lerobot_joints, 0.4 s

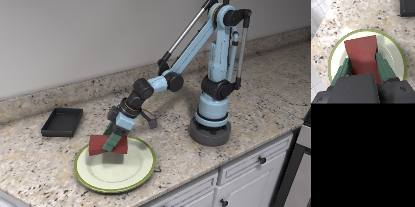R joints -46 4 134 -15 61 30, 314 250 105, 50 18 -85, 34 -94 0, 59. Camera 16 906 682, 18 -83 -53, -97 -22 1
{"j1.pos": -45.6, "j2.pos": 3.6, "j3.pos": 133.8, "j4.pos": -15.3, "j5.pos": 61.2, "j6.pos": 29.7, "grip.pos": 63}

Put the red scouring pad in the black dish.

{"j1.pos": -46.0, "j2.pos": 3.0, "j3.pos": 133.4, "j4.pos": -15.9, "j5.pos": 60.7, "j6.pos": 30.3, "grip.pos": 62}
